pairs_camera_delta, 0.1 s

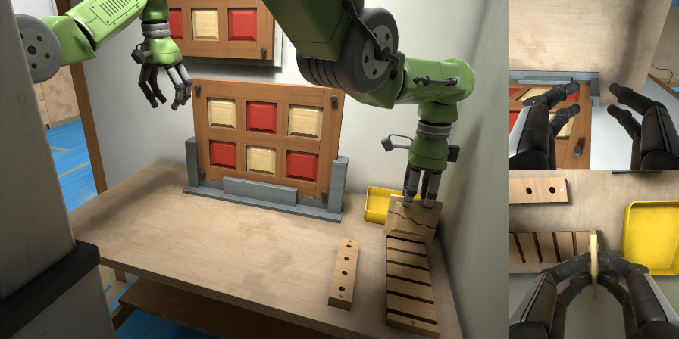R 352 70 706, 0 91 41, 35 -39 85, 1, tips 19 -8 146, 18 9 146, -18 9 146, -18 -9 146. L -213 -169 800, 3 86 51, -94 -15 32, 40, tips 18 28 147, 18 -28 147, -18 -28 147, -18 28 147. Base. Camera 470, 1 -91 -41

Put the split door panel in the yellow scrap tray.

R: position x=+0 y=-35 z=-16 rotation rx=-0.1 ry=+0.0 rz=+0.1 grip=-1 thumb thumb_x=+0 thumb_y=+28 thumb_z=-18 index index_x=+0 index_y=-39 index_z=-28 middle middle_x=+0 middle_y=-38 middle_z=-27 ring ring_x=+0 ring_y=+38 ring_z=-27 | L: position x=-1 y=+0 z=+0 grip=+1 thumb thumb_x=+0 thumb_y=+0 thumb_z=+0 index index_x=+0 index_y=-1 index_z=+0 middle middle_x=+0 middle_y=-1 middle_z=+0 ring ring_x=+0 ring_y=+0 ring_z=+0 | base forward=+0 left=+0 turn_left=+0.0
